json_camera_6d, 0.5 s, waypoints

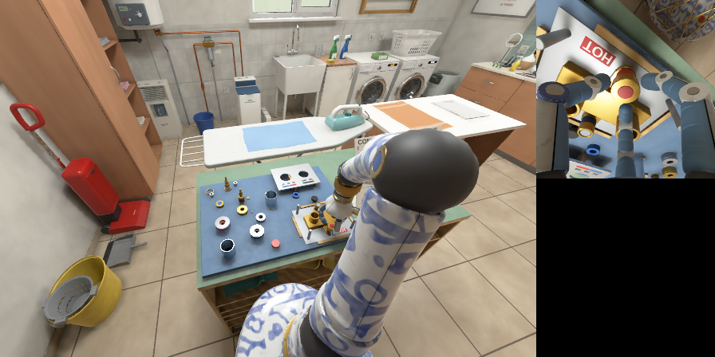R 231 168 722, 0 73 68, -93 25 -26, 39, tips 0 -27 146, 24 14 146, -24 14 146. Base. Camera 687, 0 -73 -68
{"arm": {"position": [0.231, 0.168, 0.722], "rotation": [0.363, 0.633, -0.684, -0.932, 0.248, -0.265], "gripper": 0.039, "thumb": [0.000, -0.027, 0.146], "index": [0.024, 0.014, 0.146], "middle": [-0.024, 0.014, 0.146]}, "base": [0.000, 0.000, 0.000]}

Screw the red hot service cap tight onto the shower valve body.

{"arm": {"position": [0.230, 0.168, 0.721], "rotation": [0.771, 0.431, -0.468, -0.636, 0.527, -0.564], "gripper": 0.028, "thumb": [0.000, -0.020, 0.146], "index": [0.024, 0.014, 0.146], "middle": [-0.017, 0.010, 0.147]}, "base": [0.000, 0.000, 0.000]}
